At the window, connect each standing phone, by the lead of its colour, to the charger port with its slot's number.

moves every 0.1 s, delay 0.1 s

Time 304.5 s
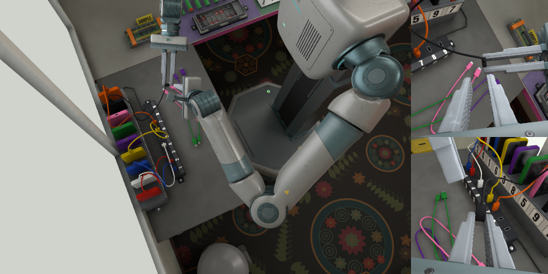C573 R477770383491556418401500511016e492705519 L486760375463575555507443582025e557730269

R502500499
hold
hold
hold
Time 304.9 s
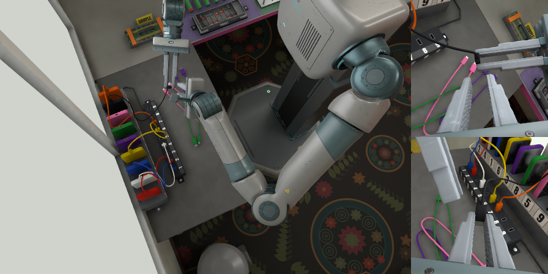C573 R477770383491556417401500512016e492706519 L487764378464574557508442581025e557732271

hold
L501499500
R502500500
L500500501
R502500500
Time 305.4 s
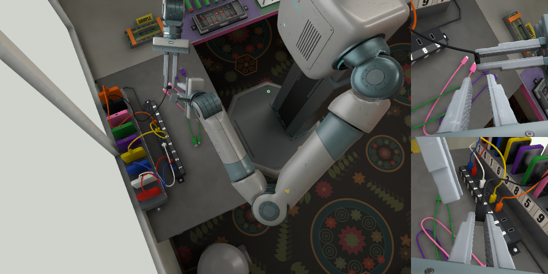C573 R477770383491556418401500512016e492706519 L487764378464574557508442581025e557732271

hold
hold
L494500501
L487501502500501501500
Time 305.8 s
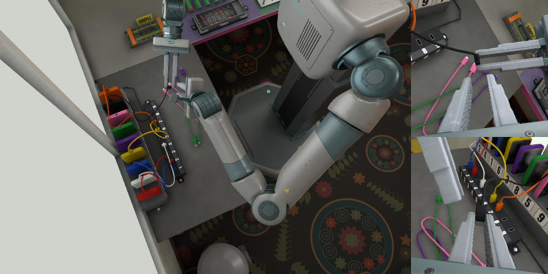C573 R477770383491556418401500512016e492706519 L487764379464574557508442581025e557732271

L481501504
L479502504500502501500
L479502504499502501500
L482502503
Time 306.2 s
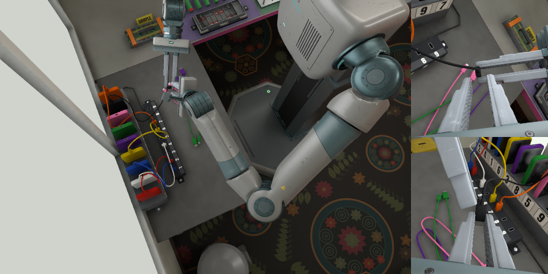C573 R477770383491556418401500512016e492706519 L481765380465574557510442581025e554732273

L488500502
L495499501500500501500
hold
L501499499500500501475
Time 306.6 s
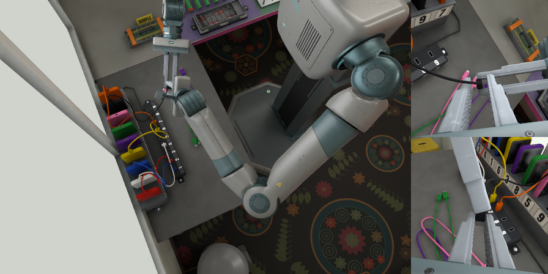C573 R477770383491556418401500512016e492706519 L476766381465574557511443581025e551731276

hold
hold
hold
R501500500500500500514
hold
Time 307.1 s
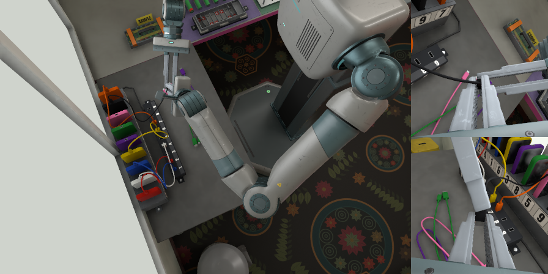C573 R477770383491556417401500512016e493706519 L476766381465574557511443581008e551731276

hold
hold
R502497501
R503492510
R503485520
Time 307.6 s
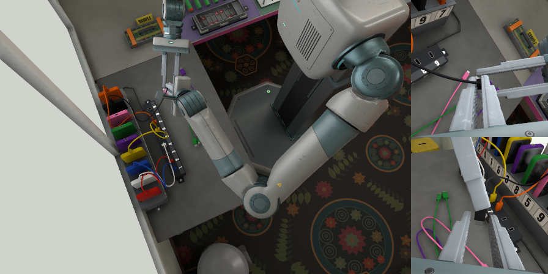C573 R477771383491556417401500512030e493706519 L476766381465574557511443581008e551731276

R500480532
R496477540
R492481540500499500505 L500500500499499500500
R488486533500498500500 L498501499497498500500
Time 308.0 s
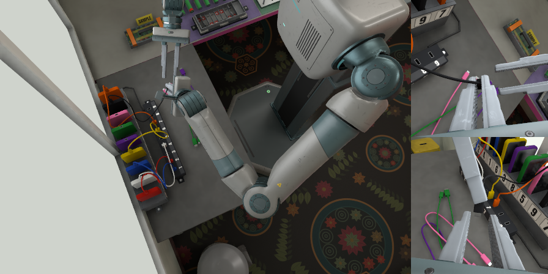C573 R477765392491556418401500512030e496697526 L476766381465574557511443581008e551731276

R485492526 L496503498495496500500
R484494523 L496504497494495500500
R484495523501498500504e513495512 L495504497493494500500
R480495528e518503514 L494505498491493499500
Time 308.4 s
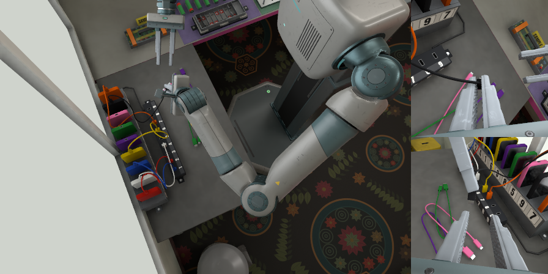C573 R472762403492556417401500510035e500686531 L475767380463577552508447584008e549731277

R474495534501497500500 L492507498489490499500
R469494540500496500504 L489509496486488499500
R464493544500496501500 L487510495484486499500
R466492541500496501500 L486510494483486498500
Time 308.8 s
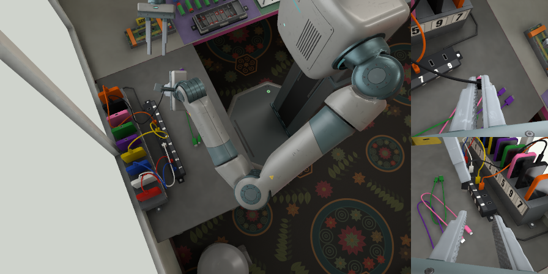C573 R464761414494557418400500507043e506686536 L472769380459582539499457590008e544730283

R471493535 L487510493483485497500e470490533
R481495523 L488510494483485497500e470489535
R490497513500499500500 L488509493483484497500
L486511493483485497500
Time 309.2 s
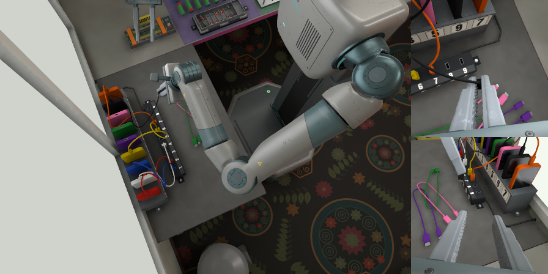C573 R453759427497557418400500504043e509685538 L467774378457589512480478595008e533726296

L483512491483485497500
L481513490486487497500
L479514489490490498500
R502499499 L479514489494494499500
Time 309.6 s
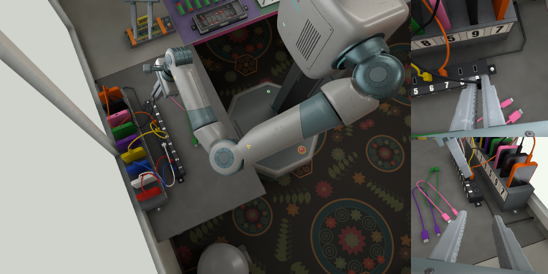C573 R452759428498557418400500503043e509685538 L461777376459591491466494594008e527724306

L480513489
L484509491499499500500
hold
hold
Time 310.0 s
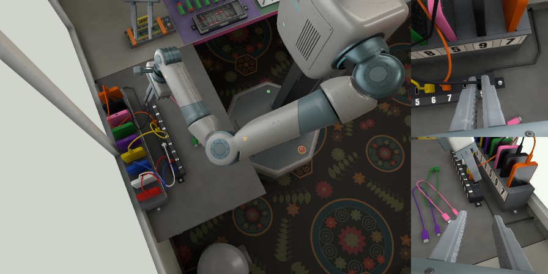C573 R453759428497557418400500503043e509685538 L454782372461591483461500592008e526724311

hold
L501499500
hold
L501501500
L502507500
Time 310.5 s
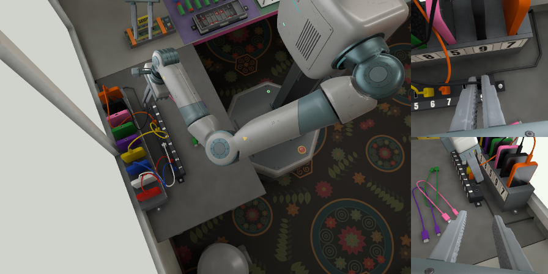C573 R453759428497557418400500503043e509685538 L453783372461591484461500592008e525724311

L502513500500500501500e502504503
L502515500
L501513500
L501511500
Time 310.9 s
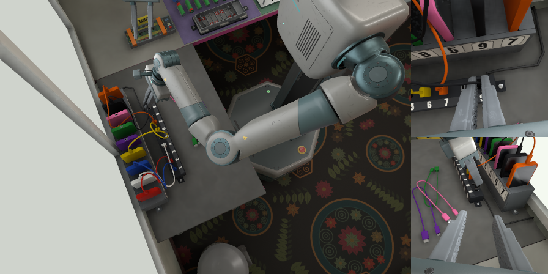C573 R453759428497557418400500503043e509684538 L453787372461590483461500592008e526726312

L501509500
L501508499
L501509500
L501512500
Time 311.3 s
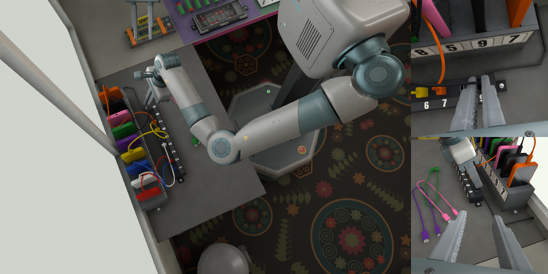C573 R453759428497557418400500503043e509684538 L453789372460590483461500592008e527727312

L501513500
hold
hold
hold
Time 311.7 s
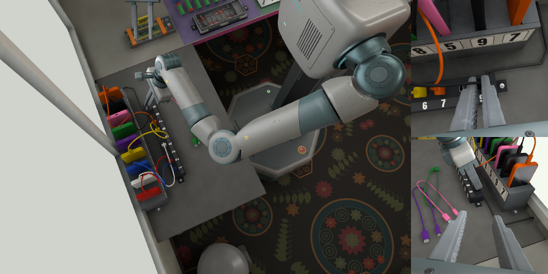C573 R453759428497557418400500503043e509685538 L453791372460590483460500592008e527728313

hold
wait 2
L501504500
L501500500
L501499500
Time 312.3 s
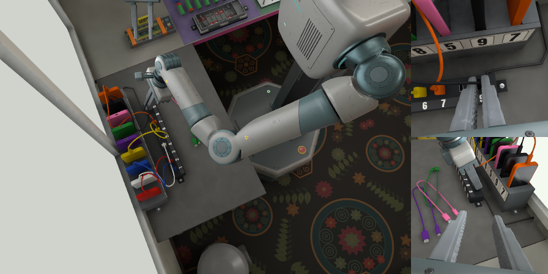C573 R453759428497557418400500503043e509685538 L453791372460590483460500592008e527728313

L501498500
L501497500
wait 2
L501499500
L501500500
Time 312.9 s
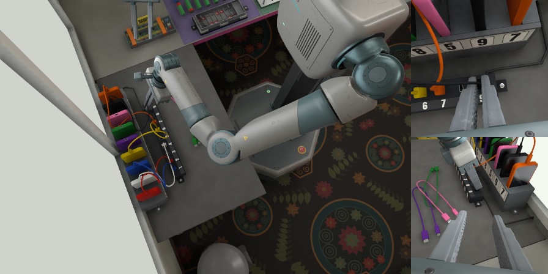C573 R453759428497557418400500503043e509684538 L453791372461591483461500592008e527728313

L501501500
L501501500500500501511
hold
hold
hold
